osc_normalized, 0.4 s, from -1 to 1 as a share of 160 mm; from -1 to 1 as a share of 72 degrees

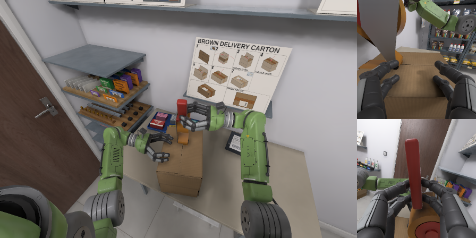R 523 74 420, -6 100 0, 96 6 28, 15, tips 18 -17 146, 18 15 146, -18 17 145, -18 -15 146. L 494 136 234, 6 -98 -21, -100 -6 0, 74, tips 19 45 146, 18 -45 147, -18 -46 147, -18 46 147. Base. Camera 113 16 787, 72 14 -68, 19 -98 0

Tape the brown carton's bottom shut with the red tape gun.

[-0.063, -0.004, -0.008, 0.003, -0.014, 0.000, 0.99, 0.000, 0.000, 0.000, 0.000, 0.000, 0.000, 0.000, 0.000, 0.000, 0.000, 0.000, 0.000, 0.001, -0.004, -0.002, 0.000, 0.000, 0.000, -0.18, 0.000, 0.000, 0.000, 0.000, 0.000, 0.000, 0.000, 0.000, 0.000, 0.000, 0.000, 0.000, 0.000, 0.000, 0.000]
